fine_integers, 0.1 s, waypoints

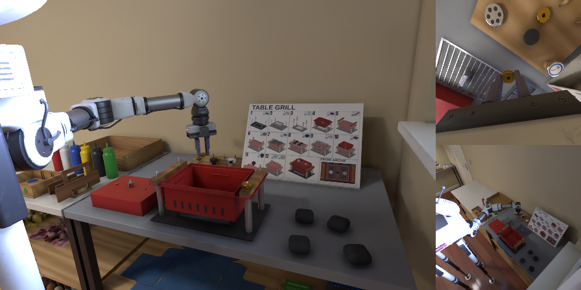R 863 -71 91, 0 1 -100, 74 -67 -1, 26. Base. Camera -60 -578 423, 87 41 -28, 41 -91 -6
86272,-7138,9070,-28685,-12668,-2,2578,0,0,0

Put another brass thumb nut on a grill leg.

84149,-7018,11889,-27475,-15126,-27,0,-52,26,-1
